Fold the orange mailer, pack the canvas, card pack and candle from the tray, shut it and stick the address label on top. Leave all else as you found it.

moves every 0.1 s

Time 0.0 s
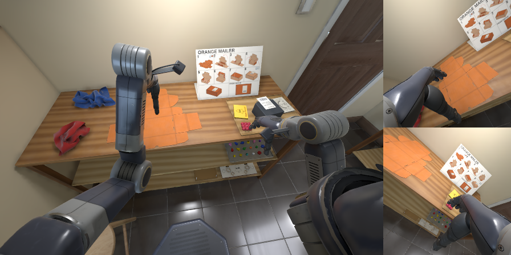C552 R563619328500600500482500598096t515488623i521606624m504606625r487607622l472604602e590623253 L466594355500600500518500402096t515512623i521394624m504394625r487393622l472396602e456608289 E490552

R499499499 L499499499
B504501499
B514503498
R499500500 B527506495
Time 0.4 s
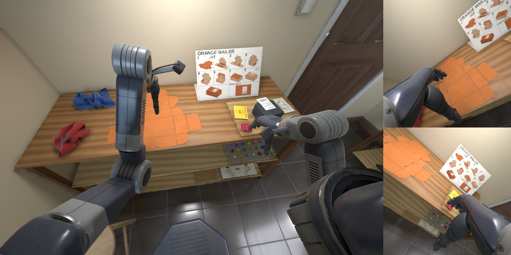C552 R562619329500600500482500598096t515488623i521606624m504606625r487607622l472604602e590623254 L466594356500600501518501402096t515512623i521394624m504394625r487393622l472396602e456608290 E490552

B539508493
L497503504 B546509492
B549510492
B546510492
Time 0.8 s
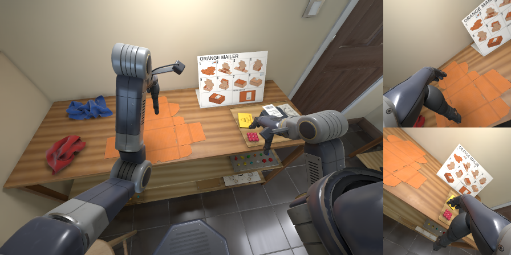C552 R563619328500600499482501598096t515488623i521606624m504606625r487607622l472604602e592622250 L466595355500600500518500402096t515512623i521394624m504394625r487393622l472396602e457607286 E490552

B540508493
B529506495
B517503497
hold
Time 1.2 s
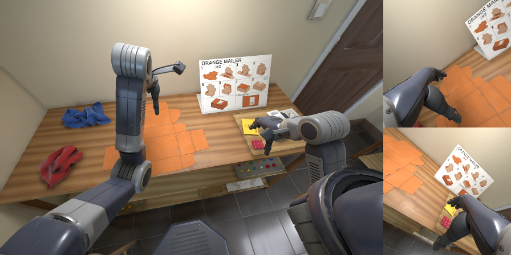C552 R563619327500600499482501598096t515488623i521606624m504606625r487607622l472604602e591623251 L467595354500600500518500402096t515512623i521394624m504394625r487393622l472396602e457607287 E490552

hold
hold
hold
hold
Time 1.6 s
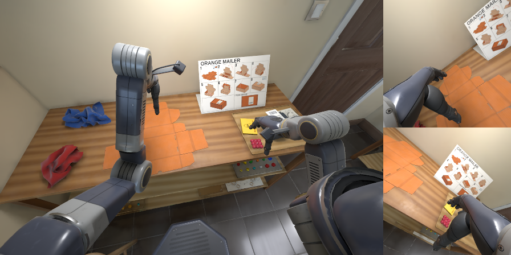C552 R563619328500600500482500598096t515488623i521606624m504606625r487607622l472604602e590623254 L466594355500600500518500402096t515512623i521394624m504394625r487393622l472396602e456608290 E490552

hold
hold
hold
hold
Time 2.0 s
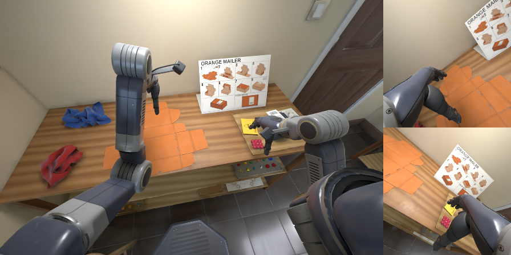C552 R563619328500600500482500598096t515488623i521606624m504606625r487607622l472604602e591623253 L466594355500600500518500402096t515512623i521394624m504394625r487393622l472396602e456607289 E490552

hold
Lt500501500i500499500
Lt500506498i500493497m500496498r500499499
Lt500514493i500484491m500489494r500492496l500496497
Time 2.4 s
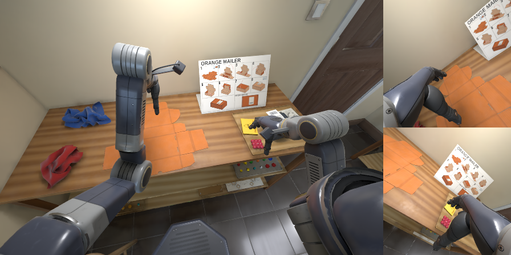C552 R563619328500600500482500598096t515488623i521606624m504606625r487607622l472604602e590623253 L466594355500600500518500402096t515515622i521392623m504391624r487392621l472395602e456607289 E490552

Lt502520487i500479485m500481487r500484490l499489492
Lt502518486i500483487m500481486r500482488l498485488
Lt497510490i500490490m500488490r500489491l498485486
Lt498504495i500495494m500494494r500493494
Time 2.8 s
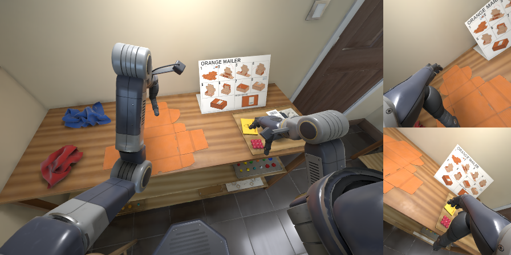C552 R563619328500600500482500598096t515488623i521606624m504606625r487607622l472604602e590623253 L466594355500600500518500402096t515536607i521372609m504371610r487374609l470380590e456607289 E490552

Lt499501498m500498498r500494495
Li500499499l499497496
Rt500499500i500501500
Rt500494498i500507497m500504498r500502499 Ll499497496
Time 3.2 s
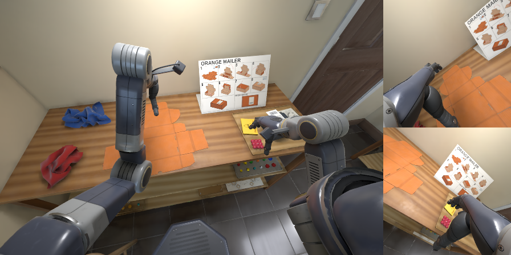C552 R563619328500600500482500598096t515487623i521606624m504606625r487607622l472604602e590623253 L466594355500600500518500402096t515536606i521370607m504370608r487369605l471379589e456607289 E490552

Rt500486493i500518490m500512493r500508496l500504497
Rt500481487i500521485m500519487r500514491l499511492 Ll499497496
Rt501482486i500517487m500518486r500515489l499515488
Rt499490491i500509490m500512490r500515488l498515486 Ll499497496
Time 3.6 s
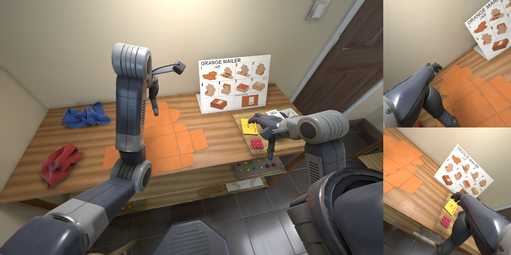C552 R563619328500600500482500598096t515469612i521625612m504624613r487620613l471614595e590623253 L466594355500600500518500402096t515536606i521370607m504370608r487369605l470379588e456607289 E490552

Rt500496496m500506495r500511491
Rt500498498 Ll499497496
Rl499504496 Ll499497496
L499499499
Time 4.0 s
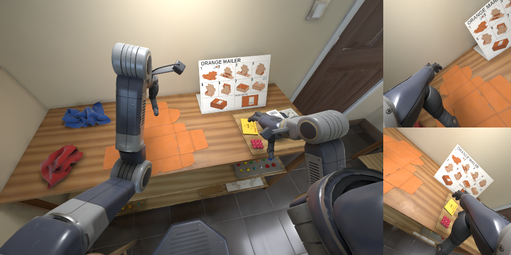C552 R563619328500600500482500598096t515463607i521629607m504630608r487631604l470621588e590623253 L466594355500600500518500402096t515536606i521370607m504370608r487369605l470378587e456607289 E490552

Rl499504495 L497499500l499497496
Rl499503496 L494497503501501500500e492499502
L491496505502502501500e485498504
L487495507503503502500e480498505
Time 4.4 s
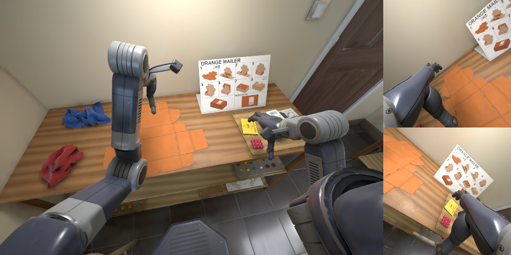C552 R563619328500600500482500598096t515463606i521629607m504630608r487631604l470623586e590623253 L464594356499600501516502401096t515536606i521370607m504370608r487369605l470377586e453607290 E490552

L484495509504504502500e475497505
L480495511504505502500e470496504
L476497511503505503500e465495502
L473499510502505503500e461494500
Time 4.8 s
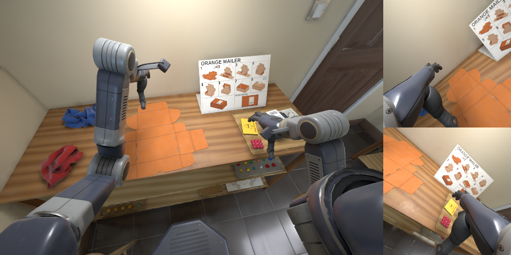C552 R563619328500600500482500598096t515463606i521629607m504630608r487631604l470623586e591623253 L455592362495600507508507401096t515536606i521370607m504370608r487369605l470377586e440605292 E490552

L470502508501505503500e457493497
L466506506500505503500e454493494
L463510503499504502500e453493489
L461513499498504501500e453493485
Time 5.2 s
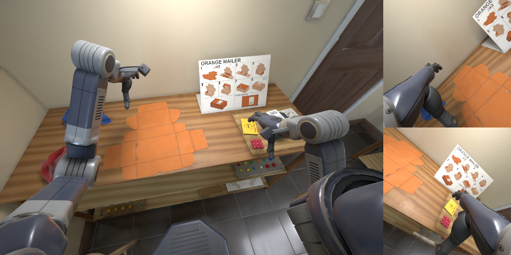C552 R563619328500600500482500598096t515463606i521629607m504630608r487631604l470623585e591623253 L442595365491599507502507400096t515536606i521370607m504370608r487369605l470377586e421602289 E490552

L460516495496503501500e455492481
L460520492495502500500e457491478
L460522489494501499500e460491475
L461523485494500497500e464492473
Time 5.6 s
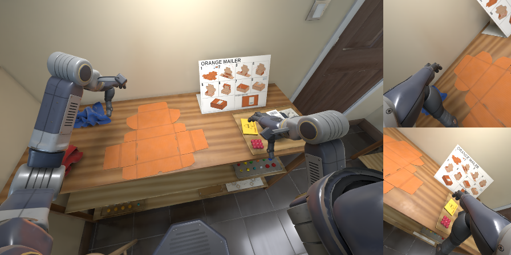C552 R563619328500600500482500598096t515463606i521629607m504630608r487631604l470624585e591623253 L423605361491600498498498400096t515536606i521370607m504370608r487369605l470377586e402599279 E490552

L463522483494499497500e468492473
L466521482494498496500e473493474
L471519482495497496500e478494476
L476516483496497497500e483494479
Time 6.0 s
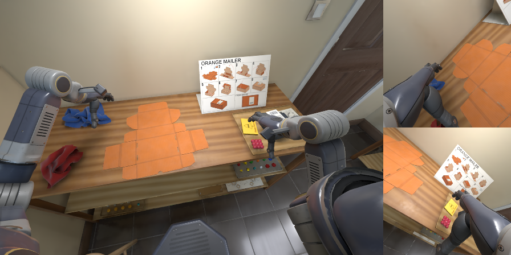C552 R563619328500600500482500598096t515463606i521629607m504630608r487631604l470624585e591622253 L409614353497599490501490401096t515536606i521370607m504370608r487369605l470377586e390595268 E490552

L482512486496498497500e487495483
L487509489497499497500e491496488
L492505493e495498493
L497502496
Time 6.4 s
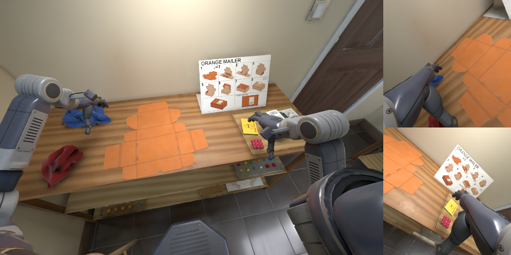C552 R563619328500600500482500598096t515463606i521629607m504630608r487631604l470624585e591622253 L404617350500599486502486401096t515536606i521370607m504370608r487369605l470377586e386594262 E490552

L500500499500499500500
hold
hold
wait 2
L500499498
